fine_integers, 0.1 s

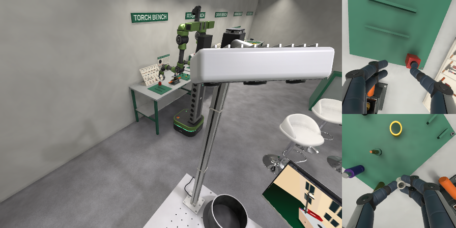R 505 -362 877, 0 1 -100, -76 65 0, 3, tips 0 -10 143, 12 13 146, -12 8 145. L 508 162 913, -1 0 -100, 99 14 -1, 47, tips 0 32 146, 12 -32 146, -12 -31 146. Base. Camera -1060 1830 1866, 51 -63 -59, -77 -64 1
50470,-36167,87678,-13121,28492,67,305,0,-992,14282,1152,1270,14646,-1152,776,14506,50843,16203,91317,-20625,-23684,115,4677,0,3235,14551,1151,-3155,14650,-1152,-3149,14606,0,0,0

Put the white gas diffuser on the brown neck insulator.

49441,-32858,93703,-13200,28557,155,0,0,1511,12875,1152,-1524,13148,-1152,-1361,13385,50830,16228,91317,-20625,-23684,109,4668,0,3211,14481,1152,-3130,14646,-1151,-3133,14609,9,-8,-3
